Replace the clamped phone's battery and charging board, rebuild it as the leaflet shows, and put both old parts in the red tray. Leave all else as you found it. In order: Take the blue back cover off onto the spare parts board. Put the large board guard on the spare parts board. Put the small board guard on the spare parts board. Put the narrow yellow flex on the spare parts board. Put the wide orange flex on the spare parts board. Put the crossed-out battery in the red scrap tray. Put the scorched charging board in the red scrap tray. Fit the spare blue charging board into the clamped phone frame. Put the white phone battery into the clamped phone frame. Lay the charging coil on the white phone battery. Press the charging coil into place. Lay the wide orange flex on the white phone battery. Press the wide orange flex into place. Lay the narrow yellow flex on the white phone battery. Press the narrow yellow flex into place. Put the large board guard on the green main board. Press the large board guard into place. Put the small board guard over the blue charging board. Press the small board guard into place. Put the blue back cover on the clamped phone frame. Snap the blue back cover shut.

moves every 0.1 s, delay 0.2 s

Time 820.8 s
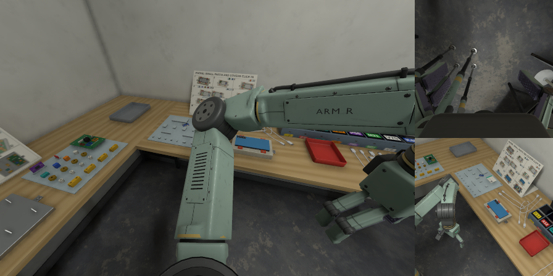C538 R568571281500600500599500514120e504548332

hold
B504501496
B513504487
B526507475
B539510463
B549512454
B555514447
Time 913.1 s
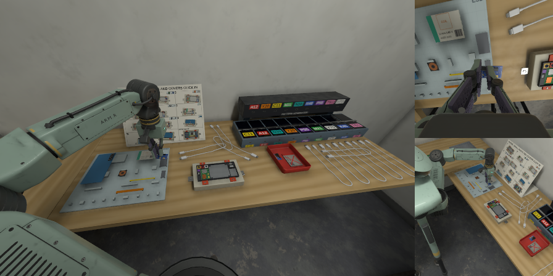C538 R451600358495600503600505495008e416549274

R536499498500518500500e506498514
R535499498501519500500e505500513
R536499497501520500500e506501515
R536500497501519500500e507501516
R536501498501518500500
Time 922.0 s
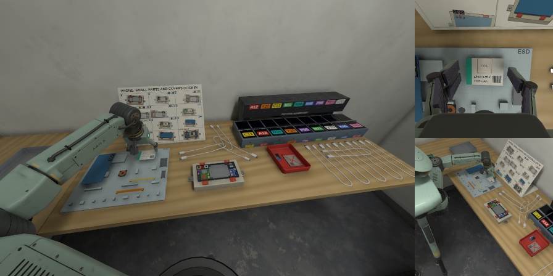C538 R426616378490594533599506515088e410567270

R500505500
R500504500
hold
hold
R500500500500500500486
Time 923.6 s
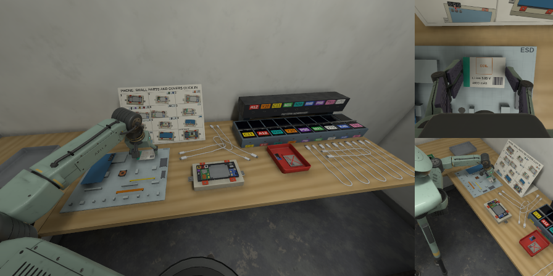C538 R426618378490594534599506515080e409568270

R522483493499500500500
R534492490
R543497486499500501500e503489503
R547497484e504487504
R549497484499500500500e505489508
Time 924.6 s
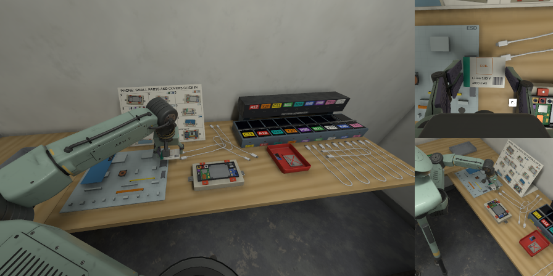C538 R461607366488594532599508515080e413556275

R548498484498500500500e515488524
R550497484e518490529
R550497484e517503534
R549498484499500500500e520504536
R544499486
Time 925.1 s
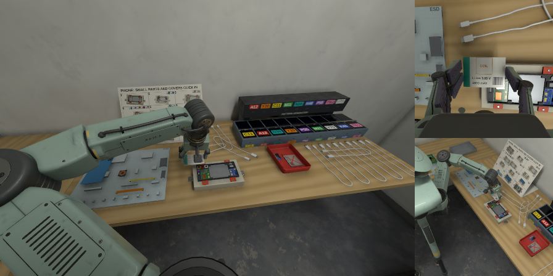C538 R488606358487595530599508515080e421549288

R536499489499500500500
R526505492
R516512495
R507515498
R502513499
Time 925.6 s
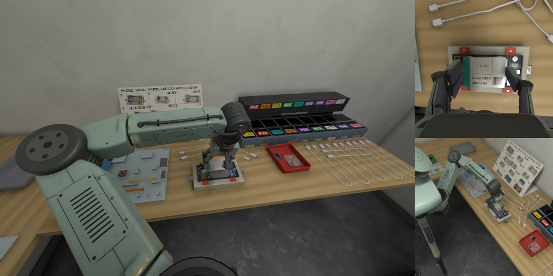C538 R510607351487595529598509515080e432549304

R500507499
hold
hold
hold
hold
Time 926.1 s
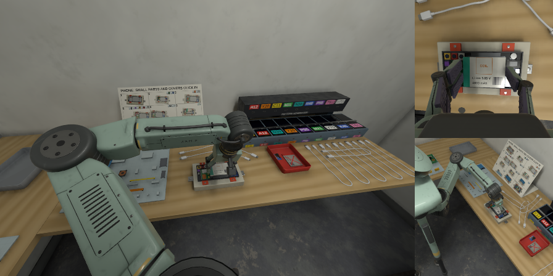C538 R511611350487595529599509515080e432551305

R500502501499501500500
R500505502
R500506502
R500505500
R500503500
R501503500e499497499
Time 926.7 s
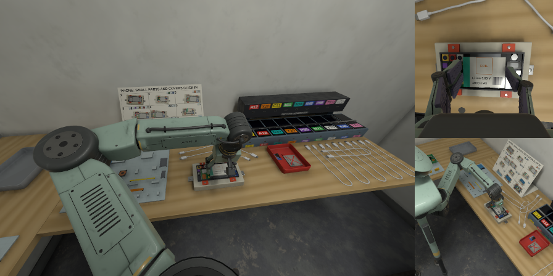C538 R511613351488595528599509514080e432552306

R502502502
R502500503
R501501502502500499500
R501502501504500498500
R500502501504500498500
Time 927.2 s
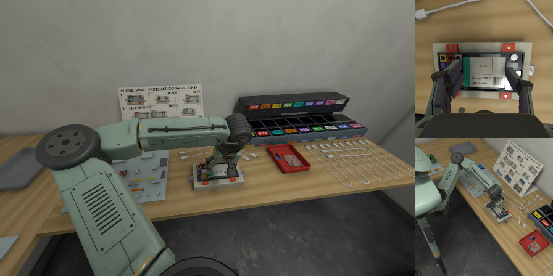C538 R511614351488595528599509513080e433551306

R500503501503500498500
hold
R500502501501500499510
R500502501501500500506
hold
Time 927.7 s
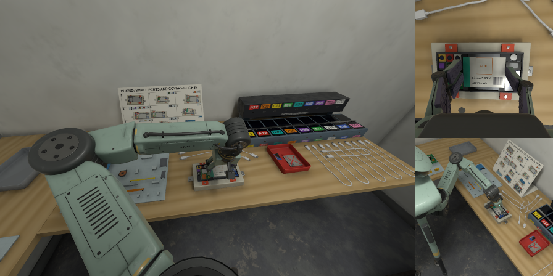C538 R511615351490594533599506514080e431552304

hold
hold
R500497500
R500493500
R500491500
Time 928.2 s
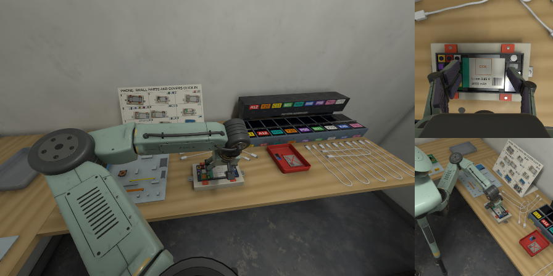C538 R511615351490594533599505514086e431552304

R500493500
hold
R500499501
hold
hold
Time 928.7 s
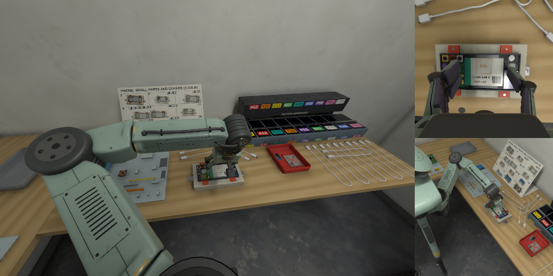C538 R511612351490594533599505514086e431551304

hold
R500493500
R498486500
R492486500499500500500
R485491499498500499460
R476497500497500499460e483504480
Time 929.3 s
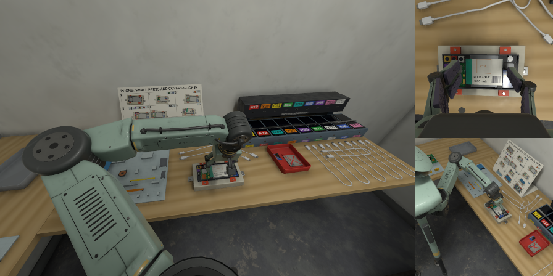C538 R511609351490594534599505514086e431550303

R467500500497500499460e479507474
R458501500496500499460e475512468
R452502500495500499466e475515465
R448502500495500499500e477515463
R448502500495500499500e481513465
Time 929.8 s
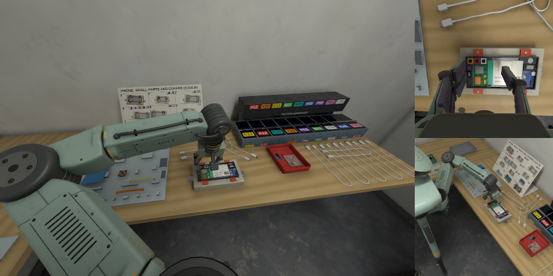C538 R493607351492596527599504514058e418555287

R446502501495500499500e484512466
R447502500495500499500e487513470
R448501500495500499500e491510475
R448501500495500499500e493507477
R446502500495500499500e495507481
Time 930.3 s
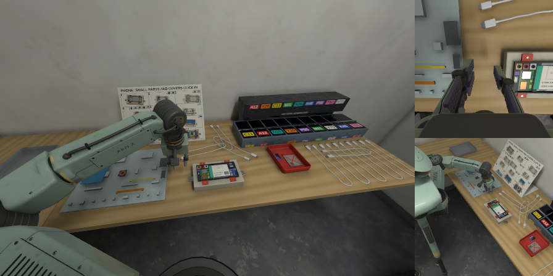C538 R467608351495598519599502513038e411562272

R448502500495500499500e496506485
R448502500495500500500e497504488
R447501500495500500500e498503491
R448502501495500499500e499502495
R449502500495500499500e500499499
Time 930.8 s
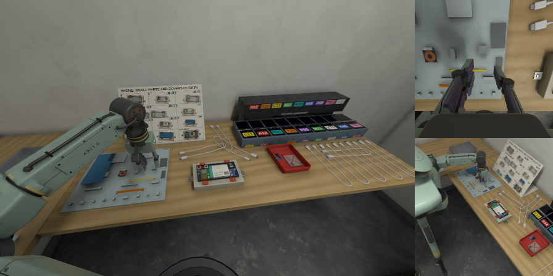C538 R439608351498600510599501512038e408566262

R453502500496500500500
R461502500497500500500
R472508501497500500500
R483513501
R493514501
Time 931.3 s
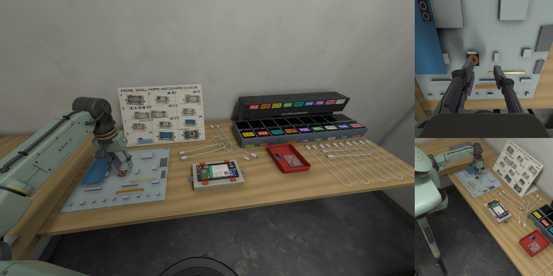C538 R411610351501600501599499512038e408567262

R498512500
R500508500
hold
hold
hold
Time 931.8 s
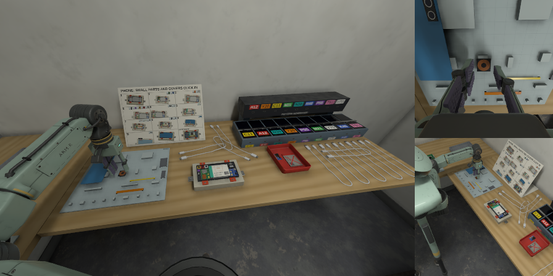C538 R408616351500600500599500512038e408570262

R500500500
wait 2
R500505500
R500509500e500500499
R500510499e500500499
R500508499e499504498
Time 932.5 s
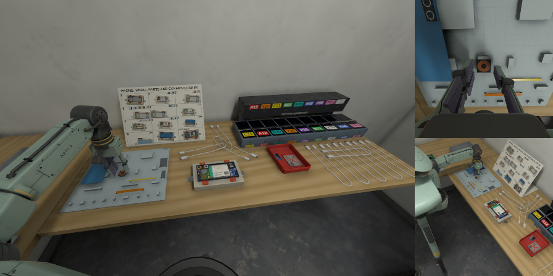C538 R408617351500600500599500512038e407570262

R500505500
R500503500
hold
hold
R500500500500501500488
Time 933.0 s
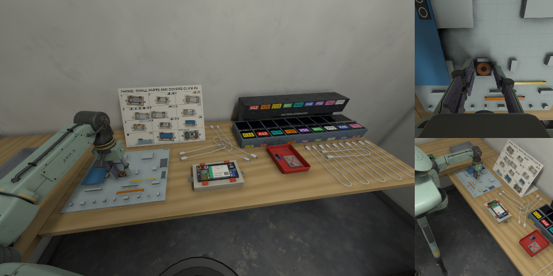C538 R408621351500600500599500512038e407572261

hold
hold
hold
hold
hold
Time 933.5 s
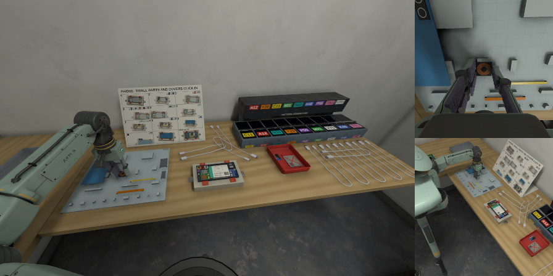C538 R408621351500600500599500511029e407573261

R500500500500499500496
hold
hold
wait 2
R500492500
R501483500
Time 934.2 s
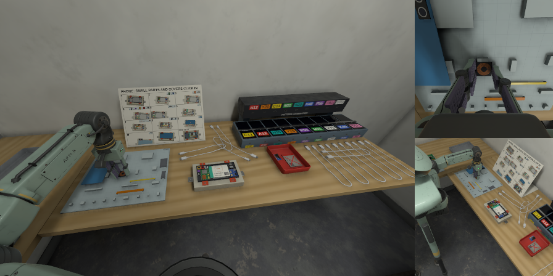C538 R408621351500600500599500512029e407573261

R504476500
R509474501e503483504
R521482501
R535491500
R545497501
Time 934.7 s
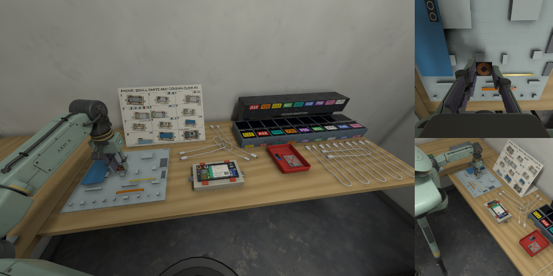C538 R411610351500600500599500512029e408567262

R551498502e502497509
R552498502e504493514
R552498501e504494514
R552498501e505496518
R552498501500499500500e506495520
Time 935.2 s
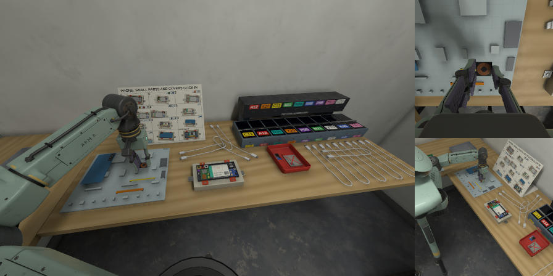C538 R437608351499600500599501512029e409564266

R553498501e508493523
R553498501e510493526
R553498502e512493528
R552498502e514493529
R553498501e516492530
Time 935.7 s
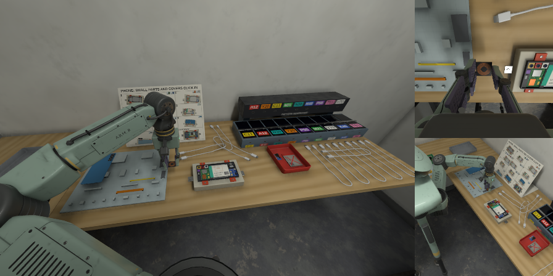C538 R466607352499600500599501513029e413561278

R553498501500500499500e519492532
R552499501e521492532
R552499501500499499500e524491532
R547498501
R540500501
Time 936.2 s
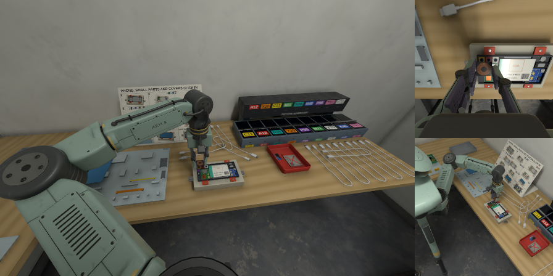C538 R494606353499600500599501513029e423556295

R528506501
R518512501
R508514500
R502512500
R500508500
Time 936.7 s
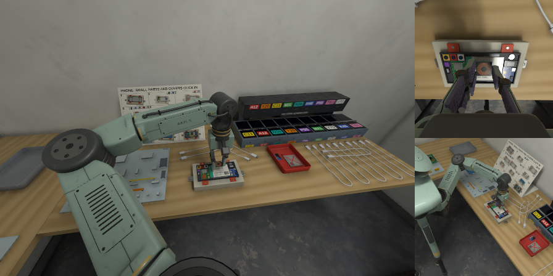C538 R511609353500600500599500514029e433555307

hold
hold
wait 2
R499502500
R499505500
R500505500
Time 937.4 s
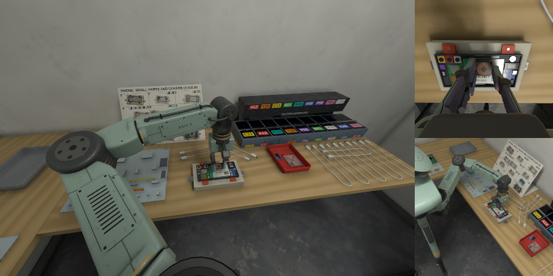C538 R511612353500600500599500514029e433557308

R500504500
R500503500
hold
hold
R500501500500499500510
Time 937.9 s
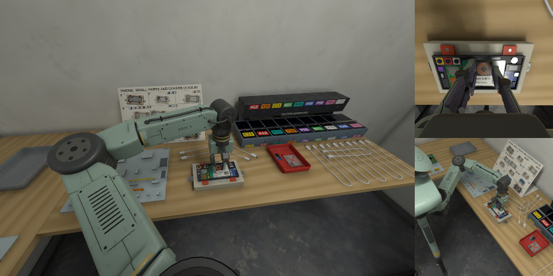C538 R510614353500600500599500514029e432558308

R500501500500499500506
R499501500500500500500
hold
R499499500e501496499
R500496500
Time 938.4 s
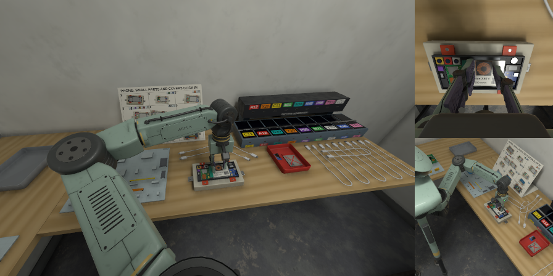C538 R510614353500600500599500514035e432558308

R497494500500500501500
R494495500500500503500
R491497500499500505500
R490498500499500505500
R490499499499500504500
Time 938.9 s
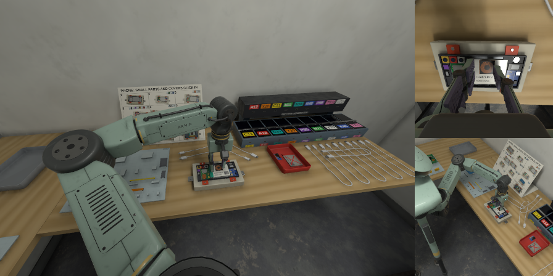C538 R508612353496600500599504514035e433555307

R493501499500500503500
R497505500
R499508500500501501500
R500508500
R500509500
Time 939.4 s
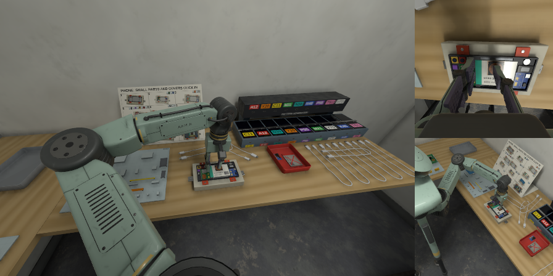C538 R505613353492600499599508514035e433554307

R500510500
hold
hold
hold
R497500500
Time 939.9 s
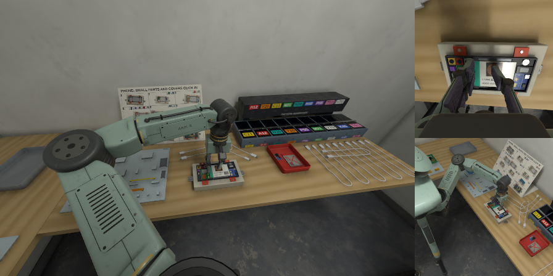C538 R506614353493600500599507513035e432555308

R496493499e501490497
R492488498e497490493
R485486497501500501540e491495488
R475492495502501500540e483499479
R465498493503502500540e476502470
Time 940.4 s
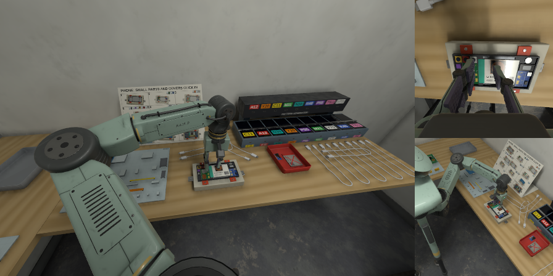C538 R503610353492600499599508514035e432553306

R458500490503503499540e473506463
R452500489503503499540e471508456
R450500489503503500540
R450500490504503500538
R451500490504503499500
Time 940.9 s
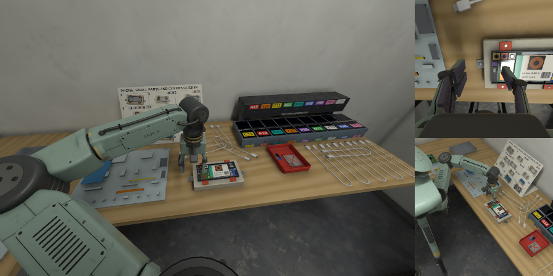C538 R479609347493600506599506509077e416556283

R450500489503502499500e483513452
R450500489503502500500e488510454
R450501489504503500500e491513455
R449501489504503500500e493516456
R449500489504503500500e496515459
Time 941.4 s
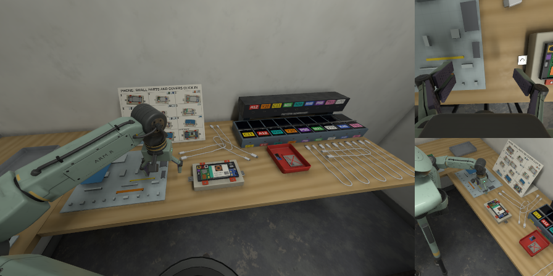C538 R455609342495599513600504505106e409562262

R452500490503502500500e498513464
R457500491503502500500
R465504493502502500500
R475509494502501500500
R486515497
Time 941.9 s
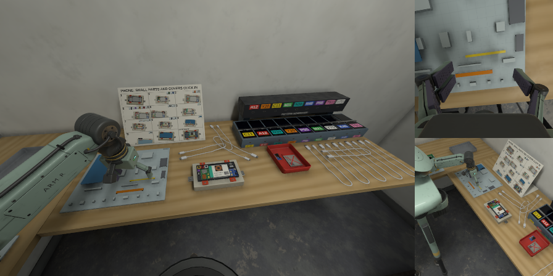C538 R429609336497598520600503500106e407571241

R494519499
R499518500e500508497
R500514500e500505497
R500508500500500500500e500503499
hold
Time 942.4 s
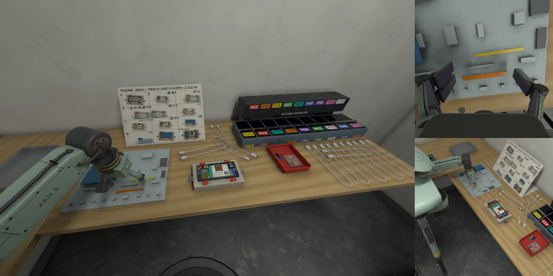C538 R424617335497598521600503499106e407577236

hold
hold
hold
R501504500
R501509500
R500510499
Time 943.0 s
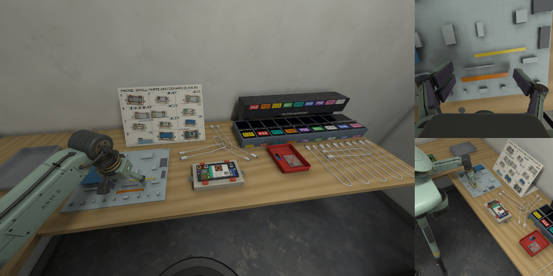C538 R424619335497598521600503499106e407578236

R500508499
R500506500
R500504500
R500502500
hold
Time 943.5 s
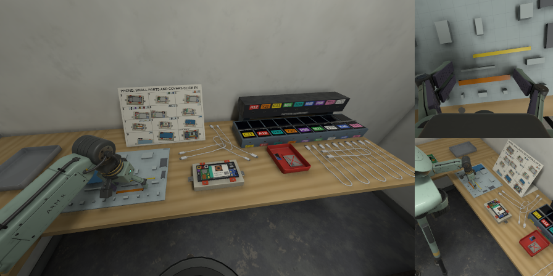C538 R424623335497598521600503499106e407581235

R500500500500500500489
hold
hold
hold
hold
hold
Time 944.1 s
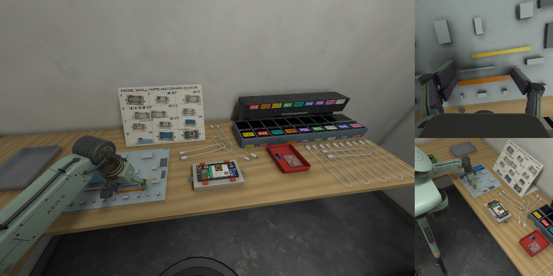C538 R424624335498598521600503499099e407581235

hold
hold
R500492500
R500483500
R501473500e500483503
R503468501e500480505
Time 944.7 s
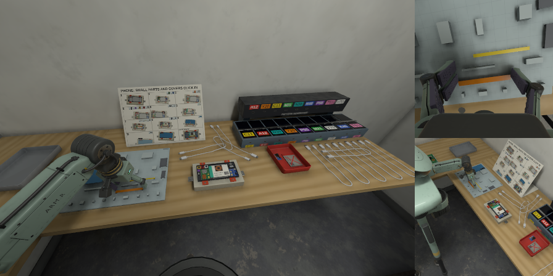C538 R424621335497598521600503499099e407581235

R513474502e500483509
R526485504e500487513
R539493506e499490517
R547497507e499492523
R552499508e500491529
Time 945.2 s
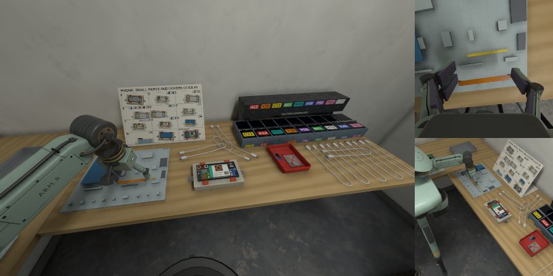C538 R432609336497598521600503499099e407572239

R554499508e502487533
R554499508e503487535
R553499508e505488538
R553499508e508487541
R554498508e511486544
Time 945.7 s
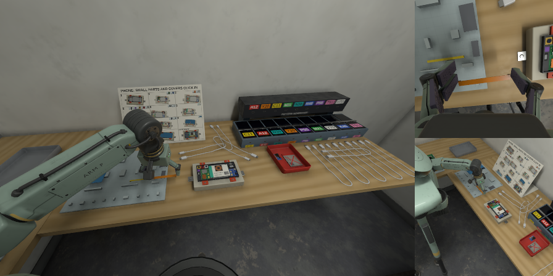C538 R463608341497598521600503499099e408564259

R553498508e514487545
R554499508e519484547
R553499508
R552499507
R548499507
